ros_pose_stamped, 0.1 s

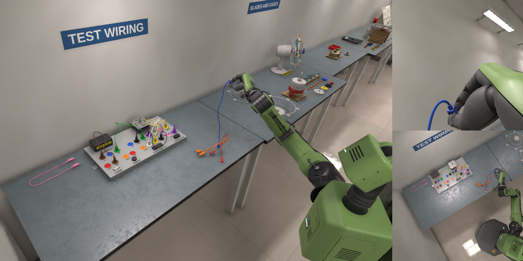R 467 -554 409, 68 -54 -50, -11 -75 66, 0, tips 16 36 124, 16 57 125, 7 45 62, -10 44 55. Base. Camera 456 564 957, 11 -79 -61, -98 -20 9
pose: {position: {x: 0.4675, y: -0.5543, z: 0.4086}, orientation: {x: 0.861, y: 0.084, z: 0.362, w: 0.346}}
gripper: {position: 0.0000}
thumb: {thumb_x: 0.0160, thumb_y: 0.0360, thumb_z: 0.1237}
index: {index_x: 0.0160, index_y: 0.0567, index_z: 0.1249}
middle: {middle_x: 0.0068, middle_y: 0.0448, middle_z: 0.0623}
ring: {ring_x: -0.0101, ring_y: 0.0436, ring_z: 0.0554}
base: {forward: 0.0000, left: 0.0000, turn_left: 0.000}

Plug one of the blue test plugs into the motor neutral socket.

pose: {position: {x: 0.4820, y: -0.5262, z: 0.4324}, orientation: {x: 0.824, y: 0.100, z: 0.449, w: 0.332}}
thumb: {thumb_x: 0.0192, thumb_y: 0.0608, thumb_z: 0.1129}
index: {index_x: 0.0209, index_y: 0.0329, index_z: 0.1132}
middle: {middle_x: 0.0068, middle_y: 0.0446, middle_z: 0.0630}
